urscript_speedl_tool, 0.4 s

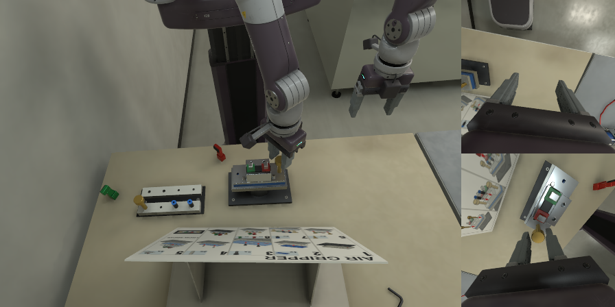R 66 569 384, 0 100 0, -63 0 78, 32. L 302 527 489, 0 100 -1, 100 0 0, 76. Base. Camera 719, -8 81 58, 99 10 0

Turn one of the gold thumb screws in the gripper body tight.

speedl(in_tool([0.000, 0.001, 0.000, -0.01, 0.00, -0.04]), a=5) # right
rq_move(255) # right
speedl(in_tool([0.000, 0.000, 0.000, 0.00, 0.00, 0.00]), a=5) # left
rq_move(49) # left
set_base([0.000, 0.000, 0.000])
